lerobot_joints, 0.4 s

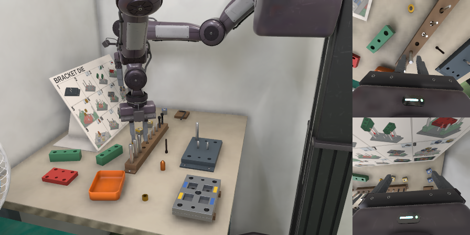R joints 42 0 1 53 -3 -94 3, 650 -225 188, 0 0 -100, 0 -100 0, 110. L joints 79 13 -123 75 -53 -2 94, 476 75 81, 0 0 -100, -87 -49 0, 28. Torso joints 884. Camera 108 883 531, 26 -88 -39, -96 -28 -1
{"right_j1.pos": 41.5, "right_j2.pos": 0.2, "right_j3.pos": 0.5, "right_j4.pos": 52.7, "right_j5.pos": -3.3, "right_j6.pos": -94.1, "right_j7.pos": 2.8, "right_grip.pos": 100, "left_j1.pos": 79.3, "left_j2.pos": 12.6, "left_j3.pos": -123.3, "left_j4.pos": 74.6, "left_j5.pos": -53.0, "left_j6.pos": -1.7, "left_j7.pos": 94.2, "left_grip.pos": 25, "t1.pos": 884.2}

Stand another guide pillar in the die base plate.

{"right_j1.pos": 41.5, "right_j2.pos": 0.2, "right_j3.pos": 0.5, "right_j4.pos": 52.7, "right_j5.pos": -3.3, "right_j6.pos": -94.1, "right_j7.pos": 2.8, "right_grip.pos": 100, "left_j1.pos": 79.3, "left_j2.pos": 12.6, "left_j3.pos": -123.3, "left_j4.pos": 74.6, "left_j5.pos": -53.0, "left_j6.pos": -1.7, "left_j7.pos": 94.2, "left_grip.pos": 0, "t1.pos": 884.2}
